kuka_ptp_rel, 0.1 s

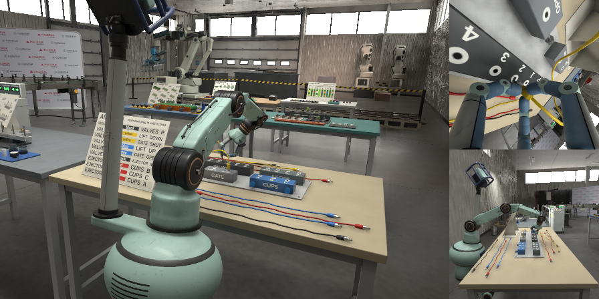R joints 1 49 52 37 89 -111, 579 139 91, -25 61 -75, -12 75 65, 12, tips 0 -13 132, 13 6 133, -13 8 133. Torso joints 218. Base. Camera -807 -483 510, 89 39 -25, 41 -91 3

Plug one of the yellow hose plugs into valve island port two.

PTP_REL {A1 0.05, A2 0.62, A3 -0.99, A4 -0.11, A5 0.84, A6 0.60}
GRIP(0.0)
SET_middle({middle_x 0.1, middle_y -0.9, middle_z -0.5})
